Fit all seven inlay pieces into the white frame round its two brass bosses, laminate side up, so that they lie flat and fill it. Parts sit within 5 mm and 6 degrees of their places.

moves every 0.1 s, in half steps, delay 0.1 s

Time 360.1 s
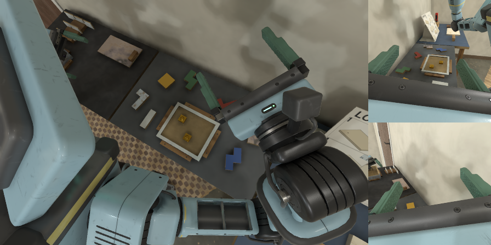C571 R515566301462507592586467538110e544635226 L408610341594509467466525409110e332670325

hold
B499498498
B495493493
B490487485
B484480478
B480474472
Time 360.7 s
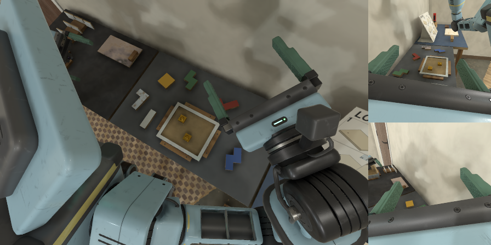C571 R521566291466507594588467534110e547635215 L416610335593508463462525411110e340670323

B477471469
B476469465
B474467463
B474466463
B475468466
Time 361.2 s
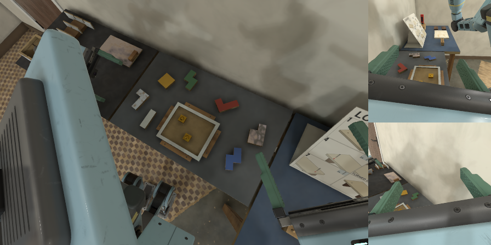C571 R538566260477507597591467524110e554635186 L439610316588508453452525416110e359670314

B478471468
B481476473
B485481479
B490487485
B495493492
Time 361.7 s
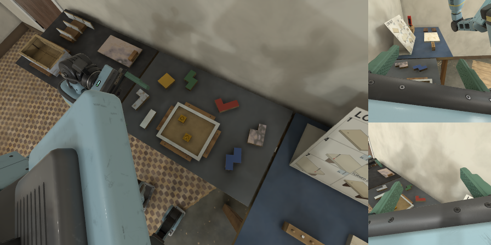C571 R551566230487507599593467514110e559635153 L458610297582509444444525421110e379670302

hold
hold
hold
hold
hold
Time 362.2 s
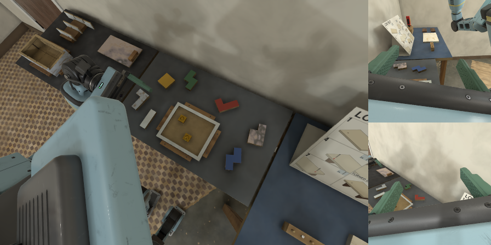C571 R551566229488507599593467514110e559635150 L459610296582509443443525422110e381670301

hold
hold
R500508504498502501465 L499502503501498502465
R500518511496504502500 L498508505502494504500
R503542527493508503500 L493518514502486506500
R503568544487512505500 L488528522502478510500
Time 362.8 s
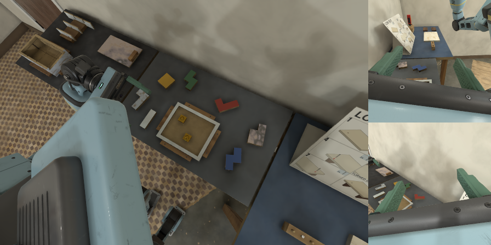C571 R551568230489508599594467513092e559635149 L459611296583510445444525421090e381670301

R503584553483514507500 L485538528502470514500
R503590555483516507500 L483542531502468516500
R504592557483516507500 L483542533503466518500
R505592559483516507500 L484542535503466518500
R505594559482516510500 L484544535501466519500
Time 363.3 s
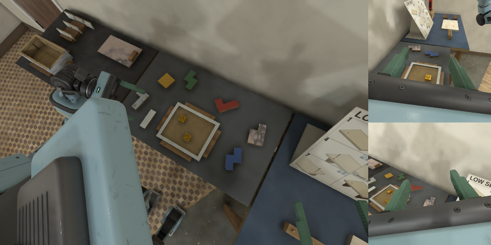C571 R552590244501522598596474505075e556642149 L455621304592523469464520409075e368672299

R504594557482516510500 L481544534499466518500e466506486
R504592557482516510500e506492504 L483542533497468519500
R504594557482516510500e509492516 L484544535497468519500
R504592557484516509500e509498527 L484544535497468519500
R504594557485514511500e506516545 L481544534496466517500
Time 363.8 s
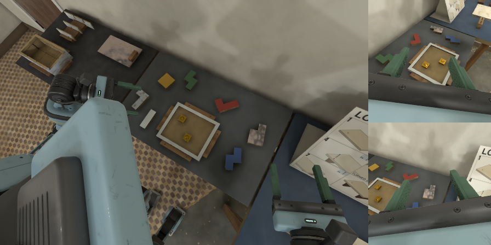C571 R553618261514540591598483493075e557642151 L450634314591540501494515401075e357673295

R504594557483514511500 L481544534494466518500
R505594559483514511500 L484544535492468518500
R505592559485514511500 L482542536492468516500
R505596559484514513500 L482546536492468516500
R504596557484514513500 L482544536492468516500
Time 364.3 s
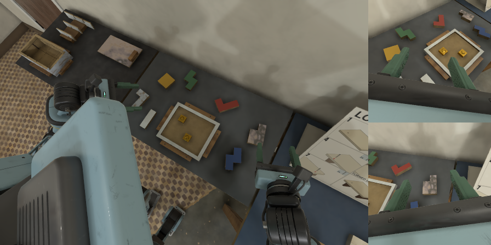C571 R554641275520553583598490483075e557651164 L446644322581554522520511403075e354673294

R503594555486512512500 L482544536489468515500
R505594554486512512500 L481544534489470515500
R504592550486512512500 L483544533488470514500
R503578538490508508500 L482542536488468514500
R501560523493504505500 L482544536486468514500
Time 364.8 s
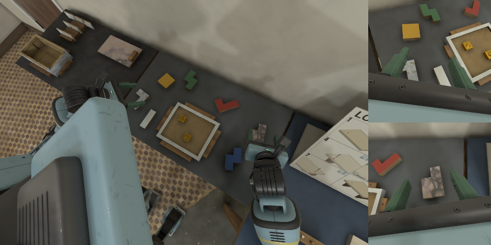C571 R555667290522567571596499472075e550662181 L441656332564567538546506412075e354674293

R502536510 L481544534486470512500
R502514504500502500500 L481544534485470511500e504496505
R500504500 L481546532487472510500e494488511
L483546531488474507500e484484513
L488542522490482506500e481484512
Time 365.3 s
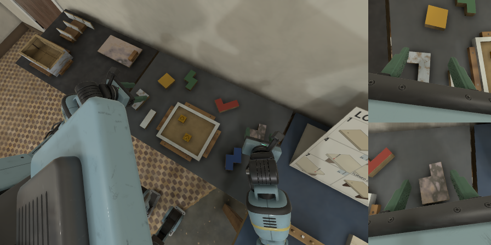C571 R555676294522569569595500470075e547665183 L436668341544578544569502428075e356673295

L492532512493490505500e487490505
L497520503498496501500
L499510503
L500504500
hold
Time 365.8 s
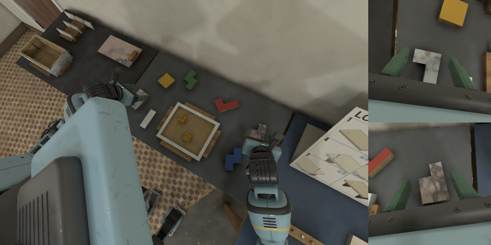C571 R555676293522569569595500470075e547665183 L434676345538582544576500435075e353671296

hold
hold
L500506500498500501500
L499514503
L499524503
L500530500
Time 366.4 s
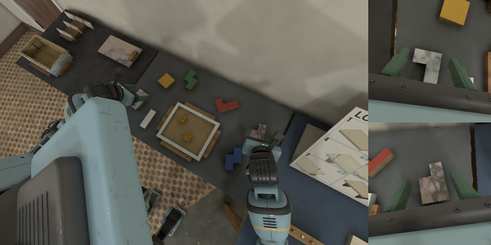C571 R555676293522569569595500470075e547665183 L434677345537582543576500435075e353672295

L500526500
L500518500
L500508500
hold
hold
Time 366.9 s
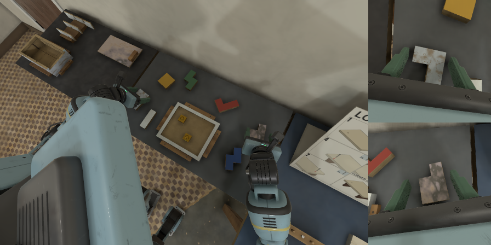C571 R555676293522569569595500470075e547665183 L434683345537582543576500435075e351673293

L500500500501500502474
hold
L500500500500500500500
hold
L500496500
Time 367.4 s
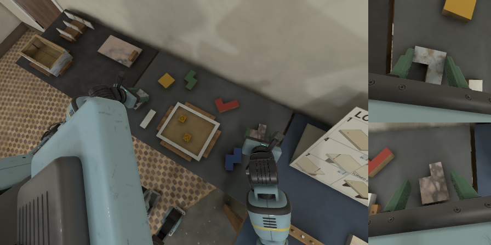C571 R555676293522569569595500470075e547665183 L434683345537582543576500435058e351673293

L500492500
L502480499500502500500
L503466497500508500500
L508458492500516500500
L514458488500526500500
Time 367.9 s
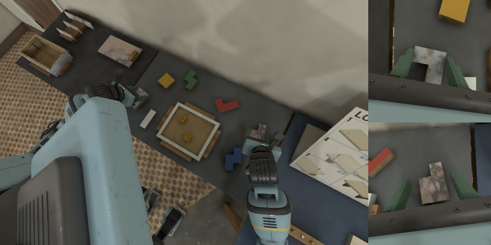C571 R555676293522569569595500470075e547665183 L435676344540582541572500430058e352671296

L518466486500534500500
L520478485499538498500
L519490483499538498500
L519496483500538500500
L521500483500538500500
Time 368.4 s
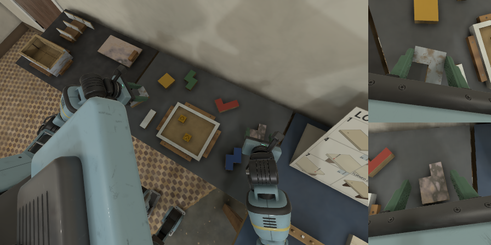C571 R555676293522569569595500470075e547665183 L439671340550582527547500412058e352667300

L519500483500536500500
L518500482500538500500
L518500482500538500500e514498507
L519500483499538498500
L519500483499538498500
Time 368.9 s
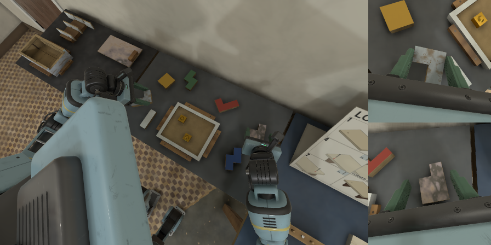C571 R555676293522569569595500470075e547665183 L445671335557582508513500401058e353665302

L518500482500538500500
L516500482500536500500
L516500482500536500500
L518500482500538500500
L519500483500538500500
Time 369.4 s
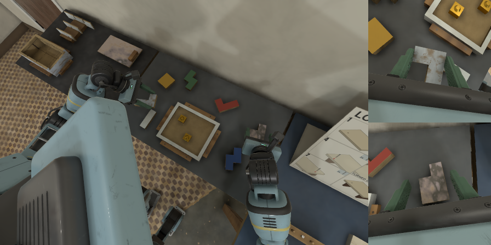C571 R555676293522569569595500470075e547665183 L449671331556582487478500402058e358663305

L517500484500538500500
L516498482500538500500
L516500482501538502500
L517500484501538502500
L516500482500536500500
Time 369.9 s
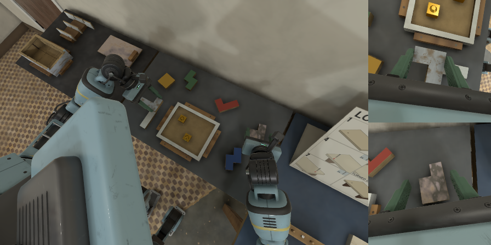C571 R555676293522569569595500470075e547665183 L454671326548582468445500417058e367660309

L516500482500538500500e531478517
L516500482500538500500e528470521
L515498485500538500500e527462523
L515500485500538500500e525458524
L515500485500536500500e530462520
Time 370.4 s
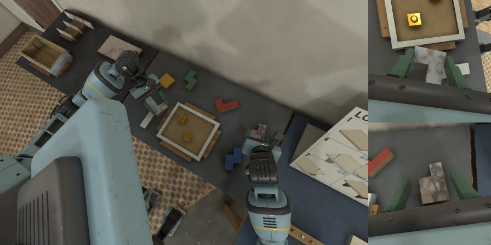C571 R555676293522569569595500470075e547665183 L459671321533582453419500442058e375653314

L515500485500536500500e535464516
L515500483500538500500e535460516
L515500485501538502500e538460514
L515500485501536502500e543464510
L515498485500538500500e544462508
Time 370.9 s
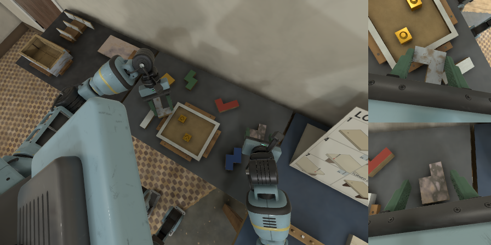C571 R555676293522569569595500470075e547665183 L464671317513582444403499477058e387641319

L515498485500538500500e544458506
L515500485500538500500e547456504
L514500488500538500500e546456501
L514500488500538500500e549456497
L516498487501538502500e551458492
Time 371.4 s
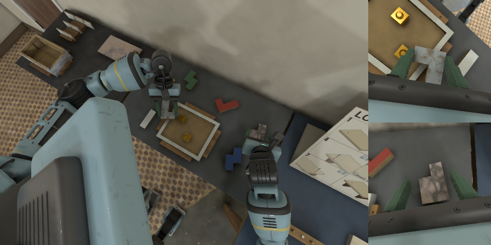C571 R555676293522569569595500470075e547665183 L468671313492581442401500513058e400629320

L515498485503538501500e552466489
L515500485502536499500e551472487
L516504487500536500500e553474482
L513508490500532500500e547476483
L511514491500526500500e534484484
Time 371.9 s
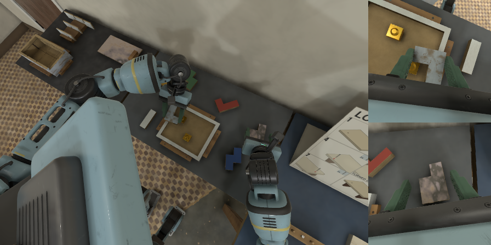C571 R555676293522569569595500470075e547665183 L472672309475582448410500543058e411623317

L507514495500516500500
L504512498500508500500
hold
L500502500
hold
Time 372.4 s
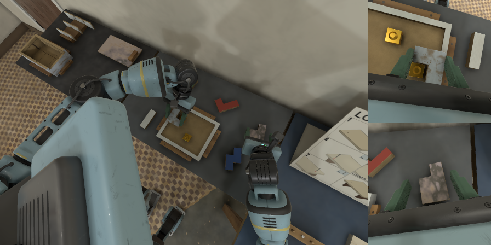C571 R555676293522569569595500470075e547665183 L473675308470582451415500552058e416621314

hold
R500502500 L499502498
R501506502 L501504497
R501510502498498501500 L503504497
R501512502 L503504497500502500500
R501512502 L501504497
R501512502 L501508497
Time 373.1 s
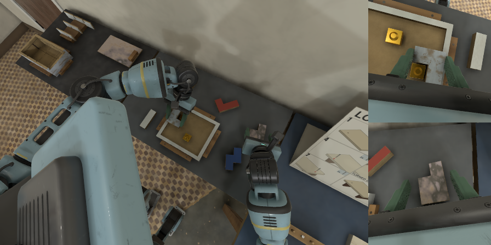C571 R555677294521569569596500471075e547665183 L473675308470582451415500553058e417622314

R501510502 L500512500
R501510502 L500512500
R500510500 L500510500
R500510500 L500510500
R500508500 L500510500
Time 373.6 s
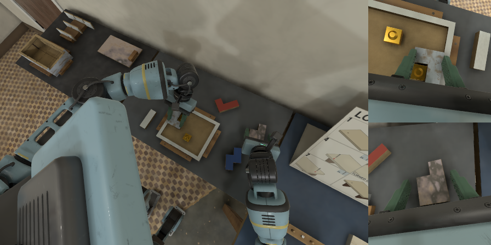C571 R555680294521569569596500471075e547666183 L474678307469582451415500553049e417623313

R500498500 L500500500
hold
hold
hold
hold
L500500500500500500520
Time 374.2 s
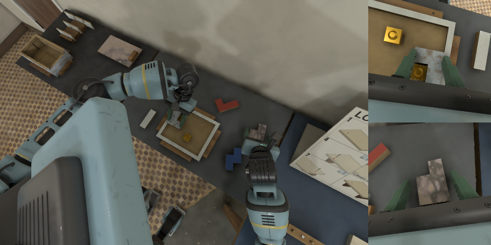C571 R555680294521569569596500471075e546666183 L474678307470582451415500553049e417623313

hold
hold
hold
L500502500
L499506498
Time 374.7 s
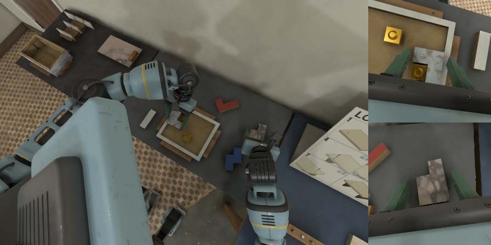C571 R555680294521569569596500471075e547666183 L474678307470582451415500553069e417623313

L497510499
L497510499
L497508499
L499506498
L500504500
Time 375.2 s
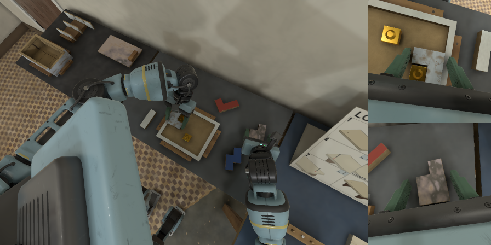C571 R555680294521569569596500471075e547666183 L473680307469582451415500553069e417624313

hold
hold
L500502500500500500480
hold
hold
hold
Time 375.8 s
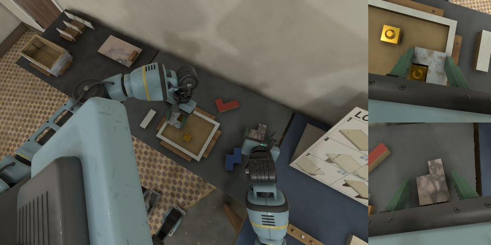C571 R555680294521569569596500471075e546666183 L473680307469582451415500553058e417624313

hold
L503502501
L503502503
hold
hold
hold
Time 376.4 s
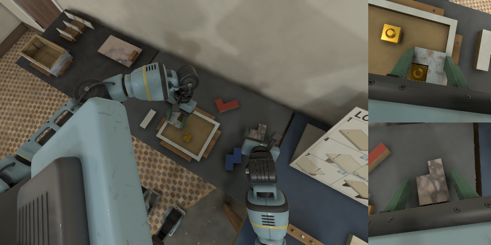C571 R555680294521569569596500471075e546666183 L473680307469582451415500553058e417624313

R501502502 L501502502
R503506501
R502512499
R500516500
R500514500
R500508500
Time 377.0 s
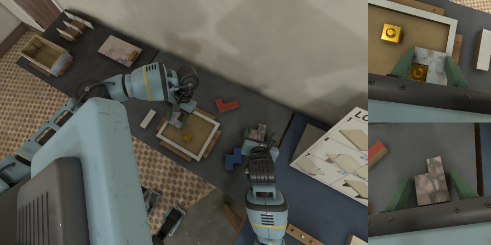C571 R556683294521569569596500471075e546667182 L473680307469582451415500553058e418624313

R500504500
hold
R500500500500500500474 L501502502499500498510
R500500500 L501502502499500498506
hold
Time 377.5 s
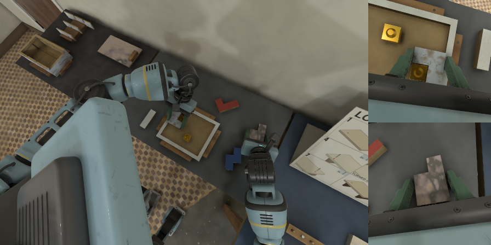C571 R556684294521569569596500471059e546667182 L474680308470582451415500553066e418624313

hold
R501498502 L500498500
R500492500 L500494500
R496482502500498500500 L500484500
R490468502500494500500 L498470501
R480458504500484500500 L496464500500496500540
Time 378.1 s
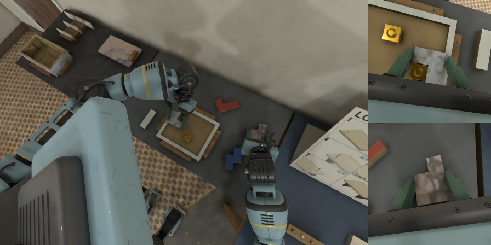C571 R555682294521570569596500471058e546667183 L474679308470582451415500553064e417624313

R466456507500474500500 L492468501498488501540
R454464510500468500500 L486478502498478501537
R450478510500466500500 L480490504498468501500
R448488511501464502500 L477498503496464502500
R448496511501462502500 L476500504494462502500
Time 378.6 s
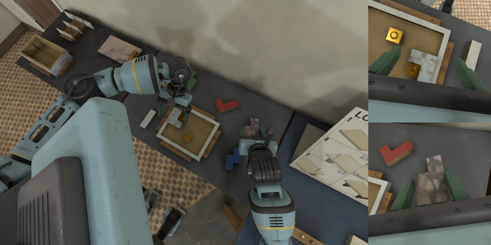C571 R546672296504569572600500494058e549662185 L471672308477581446408500539105e409621318

R449500513500464500500 L476500504496462500500
R448500511500464500500 L476500504496462500500
R448500511500462500500 L476500504496462500500
R448500511500462500500 L476500505496464500500e438500513
R447500509500462500500 L476500505496464500500
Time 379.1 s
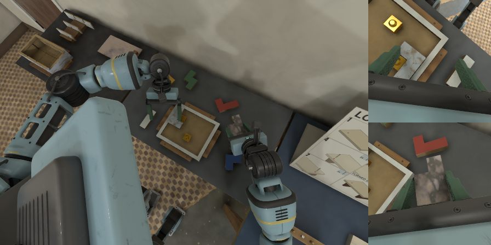C571 R532672299479569569596500529058e550661189 L464672309497579439400500505105e392624323

R447500509500464500500 L476500505496462500500
R448500511501464502500 L476502504496462500500
R448498511501464502500 L476500505497464499500
R449500508500464500500 L476500505497464499500
R450500510500464500500 L474500506495462498500
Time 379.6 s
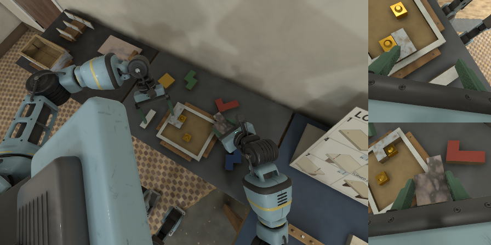C571 R517672302456569558580501560058e548660197 L457672311519577439405500470105e373624324

R448502511500464500500 L474500506495462498500
R452502509500464500500 L474500506497464497500
R457508507500468500500 L476500505497464497500
R467514505500476500500 L474500506497462499500e435490484
R480516504500486500500 L474504506497464499500e438490482
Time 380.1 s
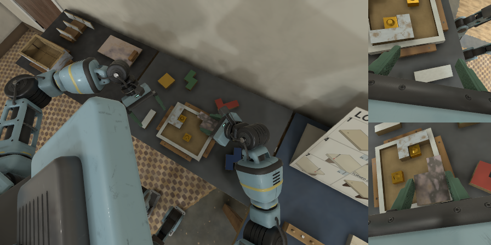C571 R504673304440569541557501582058e544659208 L451672312541574447421500439105e355625321

R492510501 L476510505497464497500e441496479
R498506501 L478518505497468497500
L483524505499476498500
L490524502499486498500
L496516502499494498500
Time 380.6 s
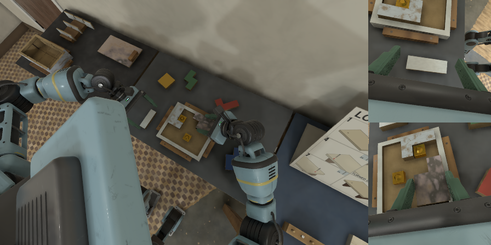C571 R502675305438569537551501586058e543659210 L444676314557572461444499417105e340624316

L500508500500498500500
hold
hold
hold
R499500498 L500502500
R501502497 L500506500
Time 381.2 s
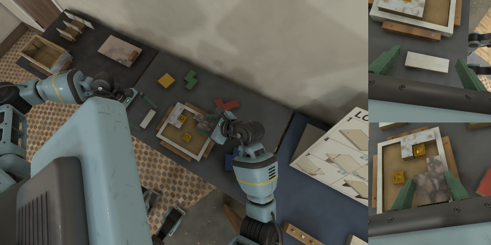C571 R502675305438569537552501586058e543659210 L444678314558572462446499416105e339625316

R501504497 L499510498
R499504498 L499510498
R499506498 L499510498501500502500
R499508498 L500510500
R500510500 L500508500
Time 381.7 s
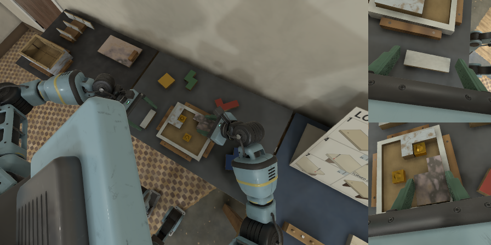C571 R502677304438569537551501586058e543660210 L444680314557573462446499416105e340626316

R500512500 L500508500
R500512500 L500510500
R500510500 L500510500
R500510500 L500506500
R500510500
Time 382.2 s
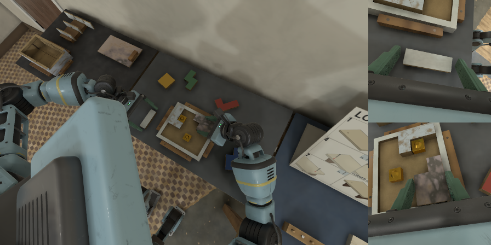C571 R502680304438569537552501586058e542661209 L444682314557573462446499416105e340627316

R502508499 L500502500
hold
hold
R500502500
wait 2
L500498500502500499500
R500502500498500501510 L500498500502500499474
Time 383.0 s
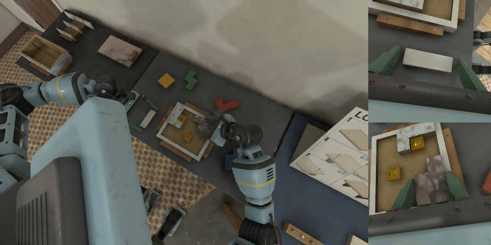C571 R502681304438569537551500586058e542661209 L444683313557573462446499416105e340627316

R500502500498500501506
hold
hold
hold
hold
R500496500 L500496500
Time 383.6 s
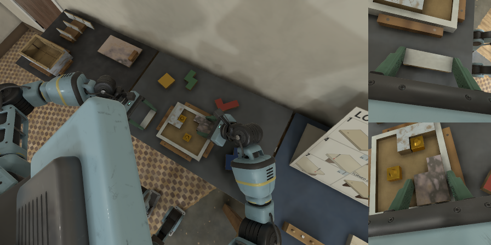C571 R502681304438569537551501586064e542661209 L444682314557573463446500416088e340627315

R500492500 L500490500
R500482500 L504478498500496500500
R502472499502502499500 L508466494500492500500
R505466496502506499511 L519458488500482500500
R512470486500514500500 L529456481500472500500
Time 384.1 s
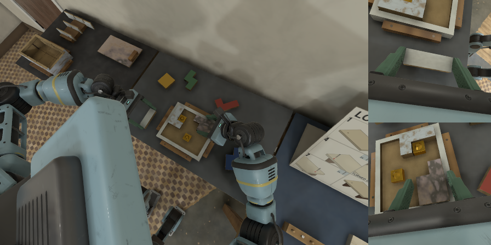C571 R502676304438569538553500585064e543660209 L445677313559573465450500414088e339625315

R519480477498522501500 L536464477500466500500
R528492469497532499500 L539478473500462500500e515482509
R531498465499536498500 L541490472500462500500e521486513
R532500463499536498500 L539496473500462500500
R532500463499538498500 L539500473498460501500
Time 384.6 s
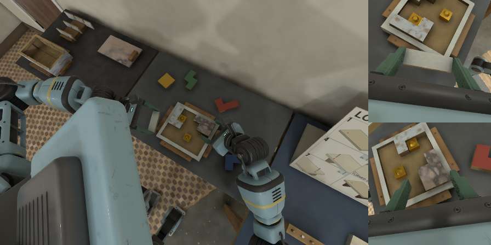C571 R509673296450570552573501569075e548660198 L455671306566574487480500402088e342620317

R533500465499538498500 L539500473499460498500
R532500463497538499500 L541500472499460498500
R532500463497538499500 L541498474500460500500
R533500465498536501500 L539498475500460500500
R532502463498536501500 L539500475500460500500e586530510
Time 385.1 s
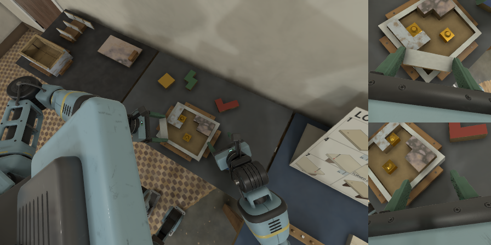C571 R517673286472571564592500539075e551660182 L466671299567574511517500401088e356627321

R532500463499538498500 L539500475499460498500e595526504
R532502463497538499500e495506463 L539498473499460498500
R532506463497538499500 L537498474500462500500
R532512463497536499500 L537500474500462500500
R529518466498532501500 L539500473500460500500
